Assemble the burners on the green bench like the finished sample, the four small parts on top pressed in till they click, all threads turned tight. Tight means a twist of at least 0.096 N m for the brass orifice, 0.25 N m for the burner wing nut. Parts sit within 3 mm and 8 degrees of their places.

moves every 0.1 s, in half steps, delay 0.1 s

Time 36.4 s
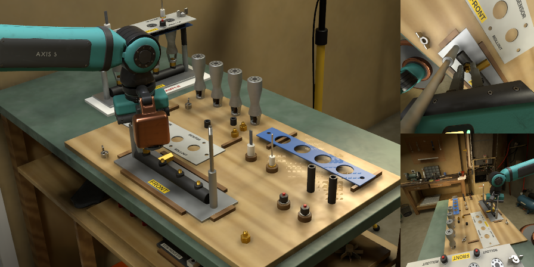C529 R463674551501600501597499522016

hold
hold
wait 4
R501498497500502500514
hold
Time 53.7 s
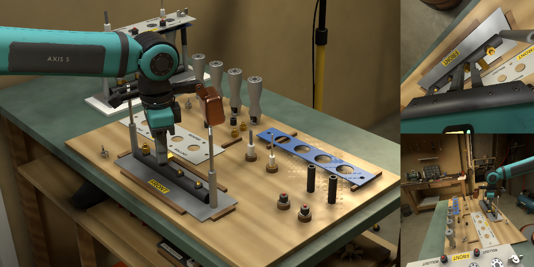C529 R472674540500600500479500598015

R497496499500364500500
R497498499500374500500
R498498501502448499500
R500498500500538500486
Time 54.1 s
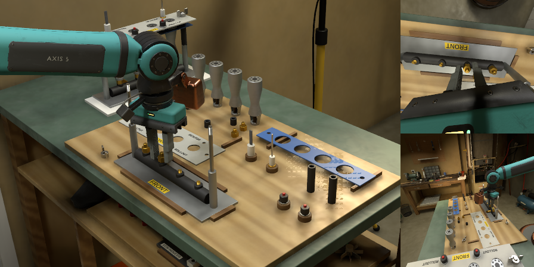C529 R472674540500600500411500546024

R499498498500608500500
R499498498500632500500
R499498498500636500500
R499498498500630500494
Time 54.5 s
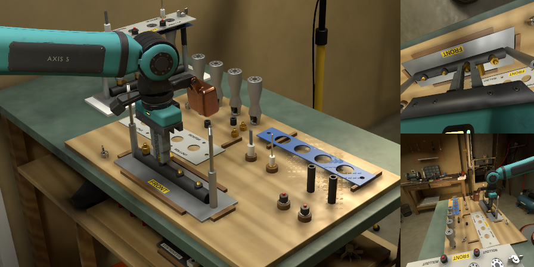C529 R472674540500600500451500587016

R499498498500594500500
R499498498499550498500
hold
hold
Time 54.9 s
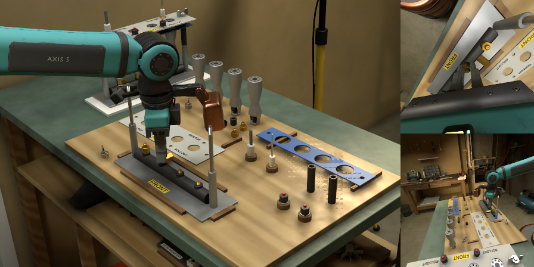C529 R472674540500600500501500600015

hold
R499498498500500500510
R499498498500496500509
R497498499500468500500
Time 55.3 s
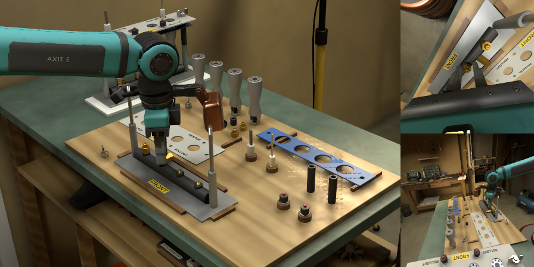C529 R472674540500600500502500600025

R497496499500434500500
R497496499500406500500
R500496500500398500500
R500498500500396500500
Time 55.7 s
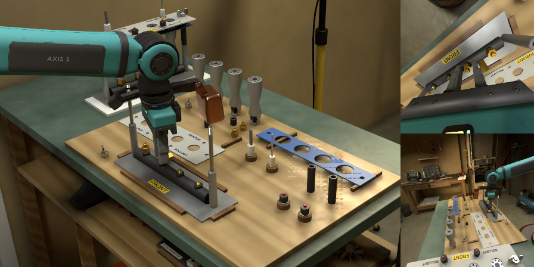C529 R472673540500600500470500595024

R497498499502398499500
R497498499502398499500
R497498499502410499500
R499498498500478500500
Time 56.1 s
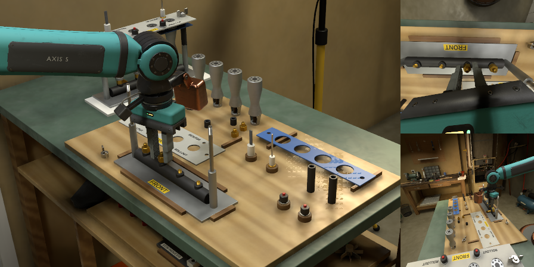C529 R472673540500600500415500553024

R499498498500558500486
R499498498500616500500
R498498501500634500500
R498498501500636500500
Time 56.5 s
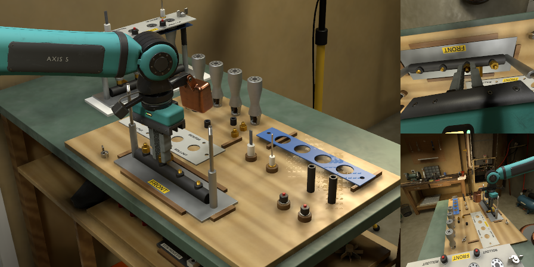C529 R472674540500600500428500570015

R499498498500620500494
R499498498500542500500
R499498498500454500510
R499498498500388500509
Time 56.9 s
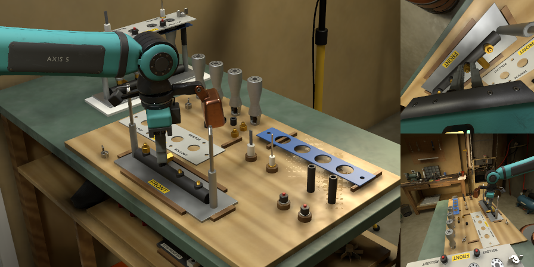C529 R472674540500600500484500599015

R499498498500368500500
R497498499500364500500
R498498501500380500500
R498498501500456500500
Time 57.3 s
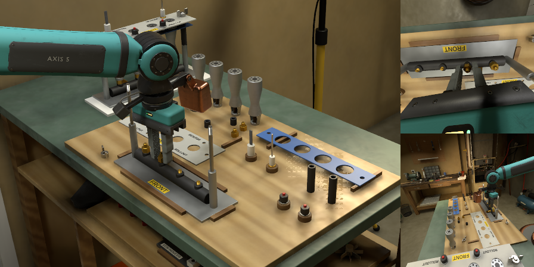C529 R472674540500600500419500559024

R499498498500546500486
R499498498502612499500
R499498498502634499500
R497498499500636500500
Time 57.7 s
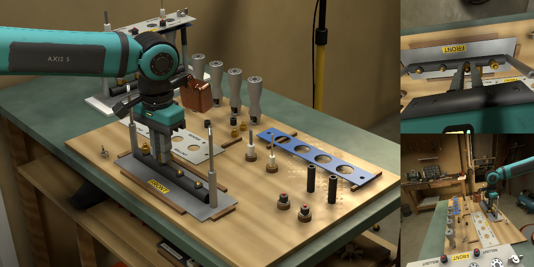C529 R472674540500600500436500577016

R497496499500620500494
R497496499500542500500
R497496499500454500510
R497496499500390500509
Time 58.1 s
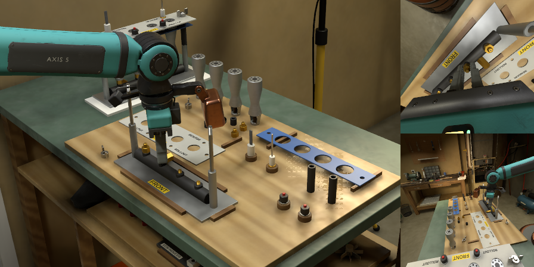C529 R472674540500600501484499599015

R499496498500368500500
R499498498500364500500
R499500498500378500500
R497498499500456500500
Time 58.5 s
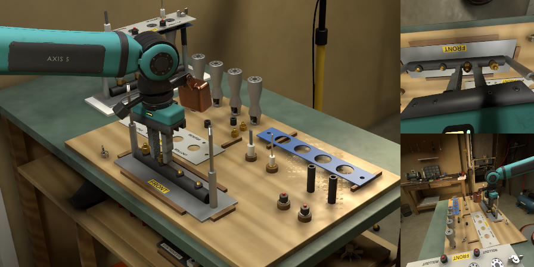C529 R472674540500600500419500559024

R497498499500546500486
R499498498500612500500
R500498500500634500500
R500498500500636500500
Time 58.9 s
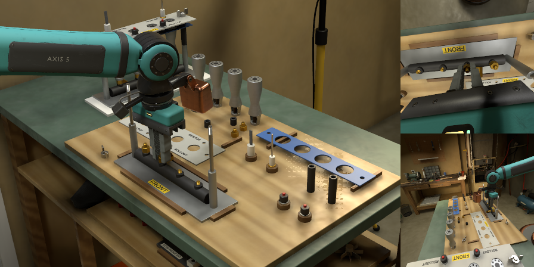C529 R472674540500600500436500576016

R500498500499622498494
R500498500499544498500
R499498498499454498510
R499498498500388500509
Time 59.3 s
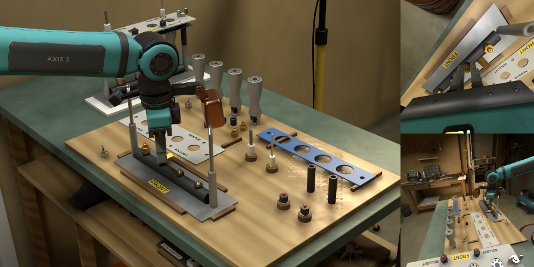C529 R472674540500600500485500599017

R499498498500366500500
R497496499502362499500
R497498499502378499500
R497498499500456500500
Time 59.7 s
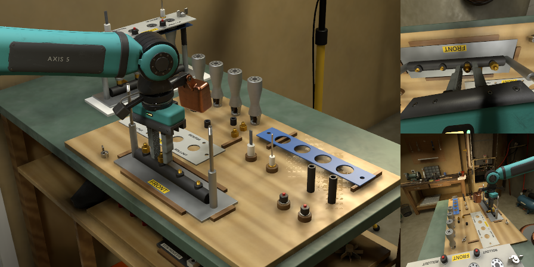C529 R472674540500600500419500558024

R500498500500546500486
R500498500500612500500
R500498500500634500500
R500498500500638500500
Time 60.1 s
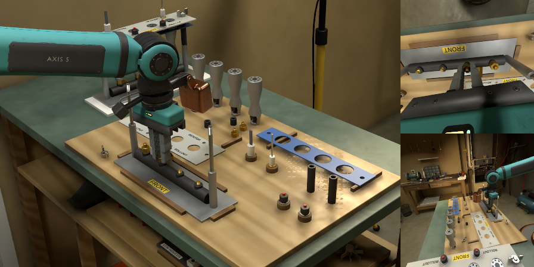C529 R472674540500600500427500569016

R500498500500622500494
R500498500499544498500
R500498500499456498510
R499498498501390497509
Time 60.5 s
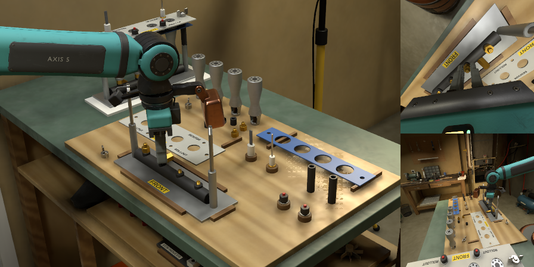C529 R472674540499600500484500599015

R499498498502368499500
R499496498500364500500
R499496498500378500500
R498498501500456500500
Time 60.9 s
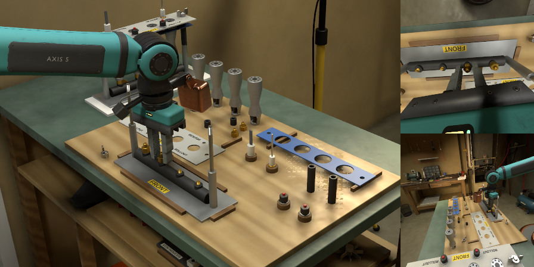C529 R472674540500600500419500559024

R497498499500546500486
R497498499500612500500
R499498498500634500500
R499498498500636500500
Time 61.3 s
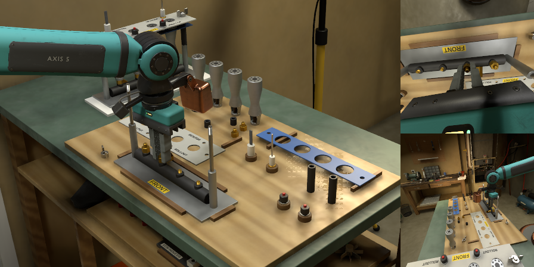C529 R472674540500600500435500576016

R499498498500628500494
R499498498500590500500
hold
R499498498499512498500
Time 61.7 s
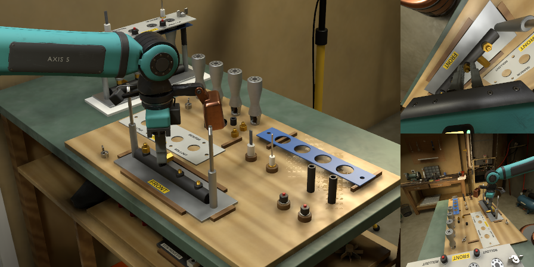C529 R472674540499600500499500600015

hold
hold
R499498498500502500510
R499498498500498500509
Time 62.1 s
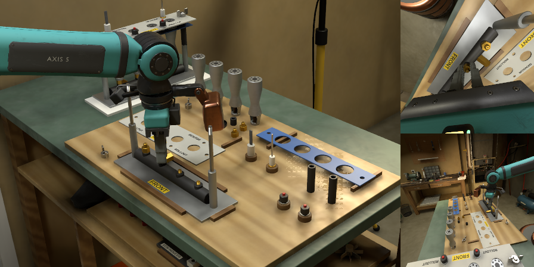C529 R472674540500600500501500600016

R499498498500468500500
R497498499500432500500
R497498499500406500500
R497498499500398500500
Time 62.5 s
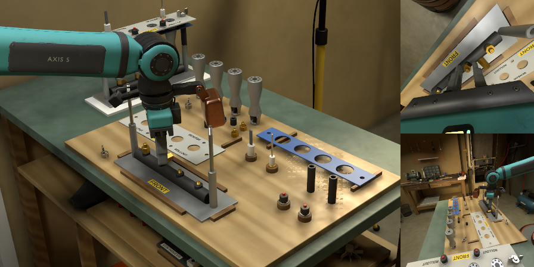C529 R472674540500600500478500597024

R498496501500398500500
R498496501502398499500
R499498498502396499500
R499498498500410500500
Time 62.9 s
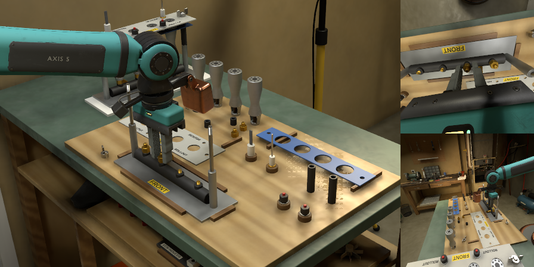C529 R472674540500600500424500565024

R499498498500478500500
R498498501500558500486
R499498498500616500500
R497498499500634500500
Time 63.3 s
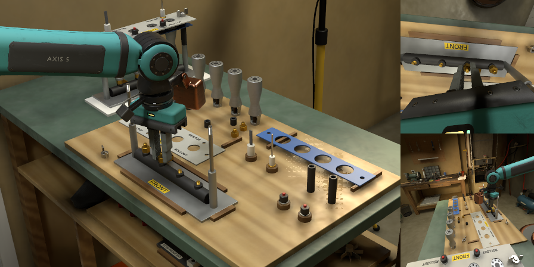C529 R472674540500600500421500562016

R499498498500636500500
R497498499500620500494
R499498498500544500500
R499498498500454500510
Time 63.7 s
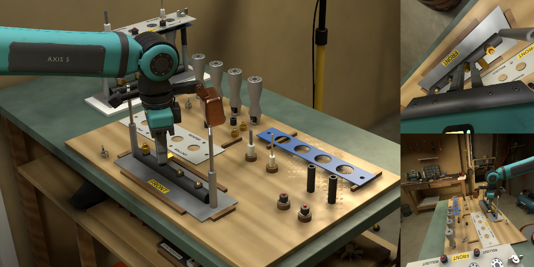C529 R472674540500600500488500599015

R499498498500388500509
R497498499500366500500
R497498499500364500500
R497498499500380500500
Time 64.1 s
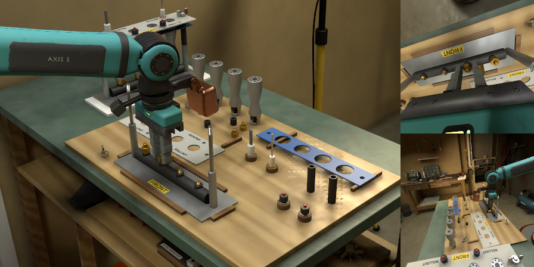C529 R472674540500600500432500574024

R499498498500458500500
R499498498500546500486
R499498498502612499500
R499496498500632500500
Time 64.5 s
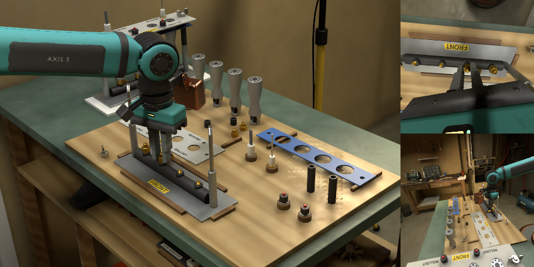C529 R472674540500600500416500554016

R499496498500636500500
R499496498500620500494
R499496498499544498500
R499496498499460498510
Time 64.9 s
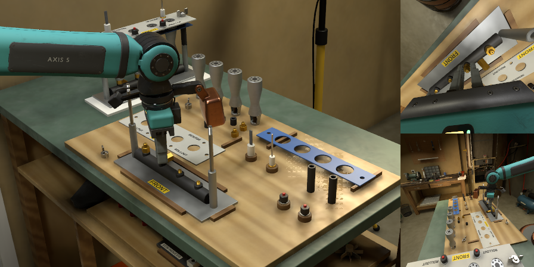C529 R472674540499600501488499599015

R499496498499420498509
R499498498500428500500
R498498501500446500500
R498498501500454500500
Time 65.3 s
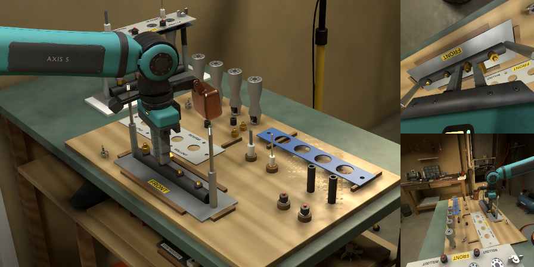C529 R472674540500600500451500587024

R498498501500456500500
R499498498500452500500
R499498498500428500500
R499498498500408500500
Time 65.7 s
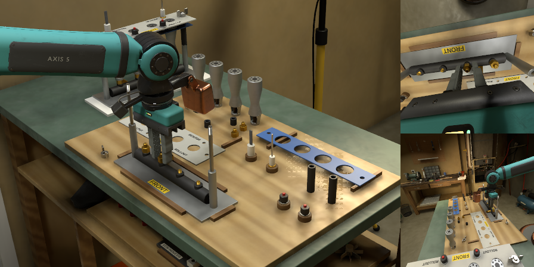C529 R472674540500600500428500569024

R497498499500458500500
R497498499500540500486
R497498499502608499500
R499498498502632499500
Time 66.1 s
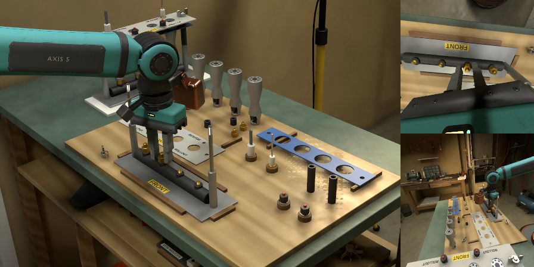C529 R472674540500600500420500560017

R499498498500636500500
R499498498500630500500
R499498498500580500494
R499498498499520498500
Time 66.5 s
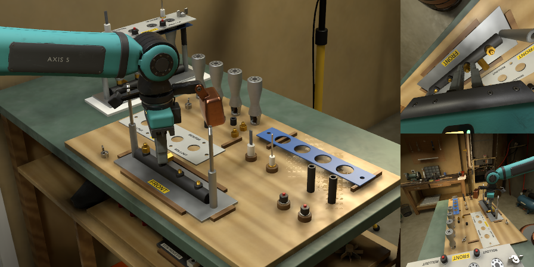C529 R472674540500600501489499599015

R499496498499474498500
R499496498500458500500
R499498498500456500500
R499498498500454500510
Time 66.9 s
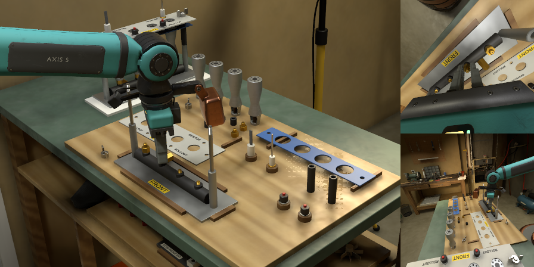C529 R472674540500600500478500597015

R499498498500430500509
R499498498500398500500
R497498499500374500500
R498496501500372500500
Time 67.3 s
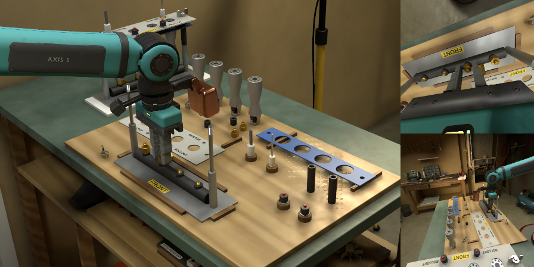C529 R472674540500600500443500582024

R497496499500440500500
R500498500500530500486
R499498498500604500500
R499498498500632500500
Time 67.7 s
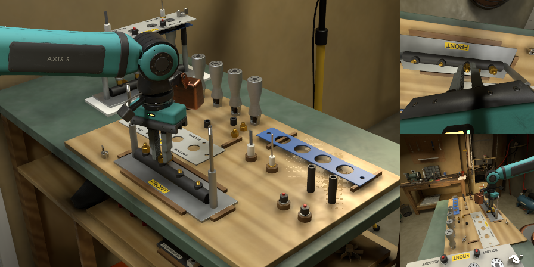C529 R472674540500600500419500558016

R499498498500636500500
R499498498499630498494
R499498498499560498500
R499498498499470498510
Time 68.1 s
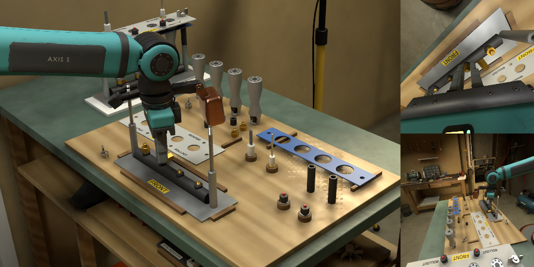C529 R472674540500600500486500599015

R499498498500398500509
R497498499500370500500
R497498499500364500500
R497498499500370500500
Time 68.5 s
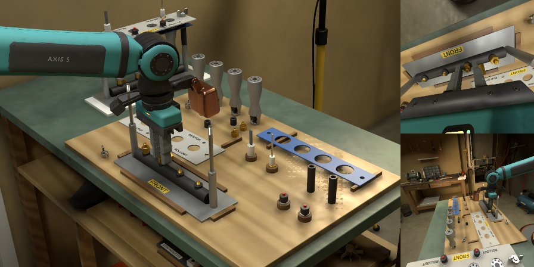C529 R472674540500600500444500583024

R499498498500438500500
R500498500500530500486
R500498500502602499500
R500498500502632499500
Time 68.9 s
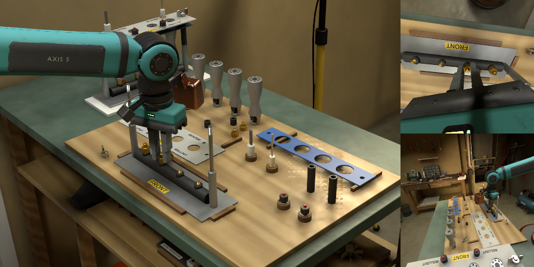C529 R472674540500600499419500558016

R500498500500638500500
R499498498500636500494
R499498498499600498500
R499498498499554498500
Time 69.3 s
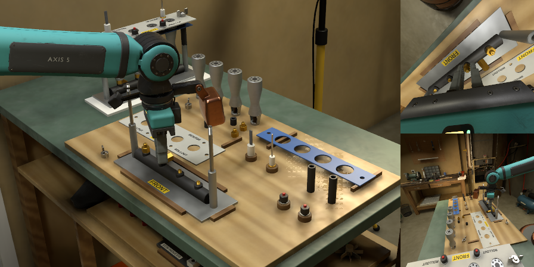C529 R472674540499600500478500598015

hold
hold
hold
R499496498500502500510
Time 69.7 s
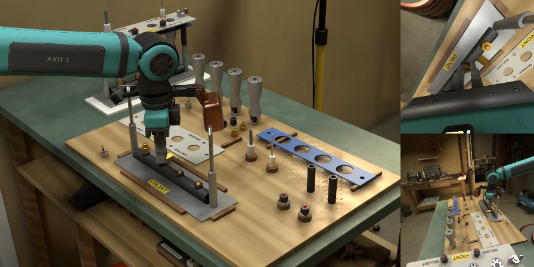C529 R472674540500600500501500600015

R499496498500498500509
R499498498500468500500
R498498501500432500500
R498498501500406500500
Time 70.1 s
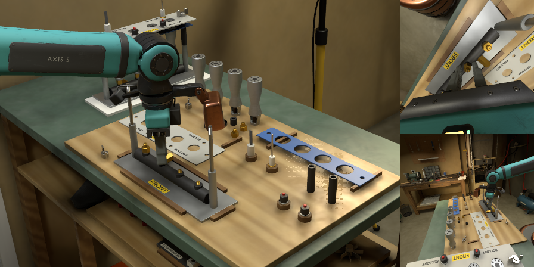C529 R472674540500600500492500600024

R497498499500398500500
R499498498502398499500
R499498498502398499500
R499498498502398499500
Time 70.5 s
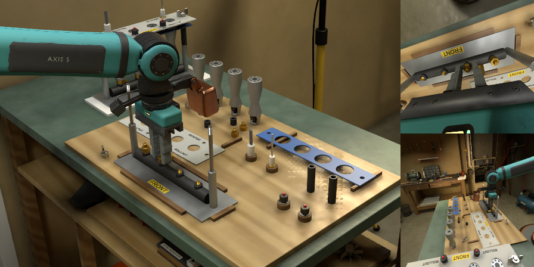C529 R472674540500600500435500576024

R497498499500410500500
R497498499500478500500
R497498499500558500486
R499498498500616500500
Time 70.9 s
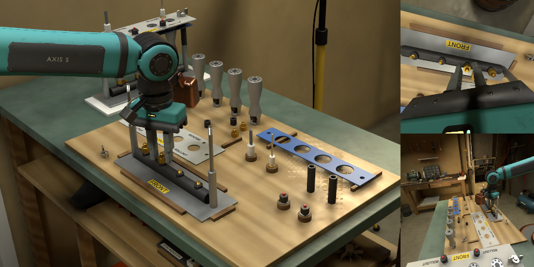C529 R472674540500600500412500547024

R499498498500634500500
R499498498500636500500
R499498498500626500500
R499496498500574500494
